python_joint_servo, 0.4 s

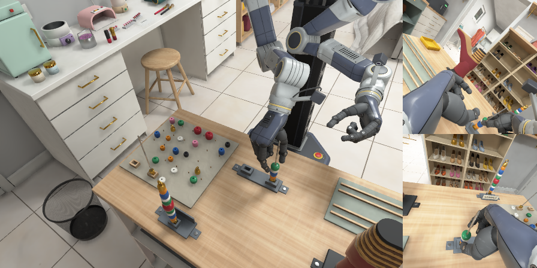R joints -54 40 22 70 -36 -71 65, 561 122 96, 16 34 -93, 91 -42 0, 20, tips 15 22 124, 15 72 126, 6 43 71, -10 40 65, -22 40 57. L joints 87 -39 -34 120 62 -58 -5, 445 235 172, 78 -60 -18, -61 -79 0, 21, tips 15 -21 125, 15 -72 125, 6 -44 74, -10 -40 66, -22 -39 60. Torso joints 556. Base. Camera 992 237 652, -55 -45 -71, -55 83 -9
right.servo_j([-0.949, 0.702, 0.392, 1.223, -0.633, -1.235, 1.132])
right.gripper.move(0.020)
right.move_thumb(0.015, 0.022, 0.124)
right.move_index(0.015, 0.072, 0.126)
right.move_middle(0.006, 0.043, 0.071)
right.move_ring(-0.010, 0.040, 0.065)
right.move_little(-0.022, 0.040, 0.057)
left.servo_j([1.520, -0.673, -0.592, 2.098, 1.082, -1.013, -0.081])
left.gripper.move(0.021)
left.move_thumb(0.015, -0.021, 0.125)
left.move_index(0.015, -0.072, 0.125)
left.move_middle(0.006, -0.044, 0.074)
left.move_ring(-0.010, -0.040, 0.066)
left.move_little(-0.022, -0.039, 0.060)
torso.move(0.556)
base.move(0.000, 0.000, 0.000)

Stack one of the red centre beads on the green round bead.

right.servo_j([-0.950, 0.688, 0.395, 1.253, -0.625, -1.247, 1.119])
right.move_thumb(0.015, 0.023, 0.124)
right.move_middle(0.006, 0.044, 0.073)
right.move_little(-0.022, 0.039, 0.059)
left.servo_j([1.519, -0.674, -0.592, 2.099, 1.080, -1.013, -0.079])
left.move_little(-0.021, -0.039, 0.060)
